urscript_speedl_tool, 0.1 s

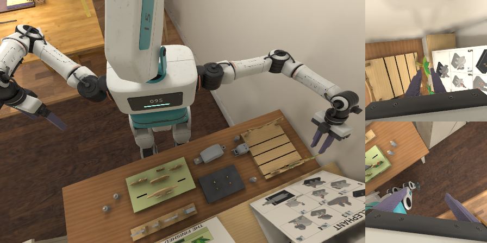R -520 688 336, 0 100 0, -94 0 34, 128. L 629 790 269, 14 92 -37, 34 -39 -86, 30. Base. Camera 1008, 2 90 44, 100 -3 0

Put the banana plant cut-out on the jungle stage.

speedl(in_tool([0.000, 0.000, 0.000, 0.00, 0.00, 0.00]), a=5) # right
rq_move(0) # right
speedl(in_tool([0.031, 0.000, 0.002, -0.02, -0.03, 0.01]), a=5) # left
rq_move(196) # left
set_base([0.000, 0.000, 0.00])
